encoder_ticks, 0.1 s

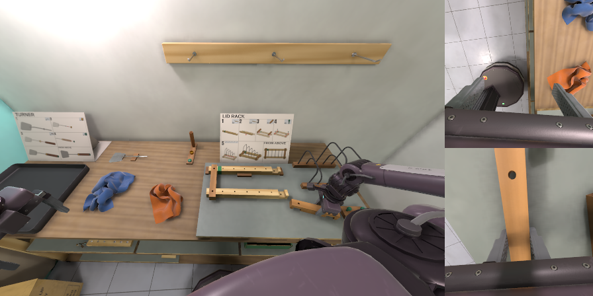R joints 62 105 -107 103 -46 -2 34, 218 -546 46, 0 0 -100, 78 -63 0, 31. L joints 154 62 -146 120 -81 24 -166, 398 325 326, 0 0 -100, 84 -54 0, 110. Torso joints 765. Base. Camera 128 -33 719, 65 -28 -70, -39 -92 0
2757,3247,834,3219,1523,2026,2439,31,3799,2748,391,3411,1126,2326,154,110,765,0,0,2048

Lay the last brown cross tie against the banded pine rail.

2763,3286,872,3255,1482,2026,2443,0,3801,2749,391,3412,1125,2325,153,110,765,0,0,2048
